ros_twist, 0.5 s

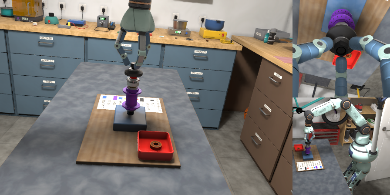R 562 95 1069, -1 0 -100, 99 -12 -1, 27, tips 0 -22 146, 18 10 147, -18 11 147. Base. Camera 606 -622 1271, 0 92 -40, 99 4 9

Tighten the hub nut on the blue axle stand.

twist: {linear: {x: 0.000, y: 0.000, z: 0.000}, angular: {x: 0.02, y: 0.01, z: 2.18}}
gripper: {position: 0.026}
thumb: {thumb_x: 0.000, thumb_y: 0.000, thumb_z: 0.000}
index: {index_x: 0.000, index_y: 0.000, index_z: 0.000}
middle: {middle_x: 0.000, middle_y: 0.000, middle_z: 0.000}
cmd_vel: {linear: {x: 0.000, y: 0.000}, angular: {z: 0.000}}
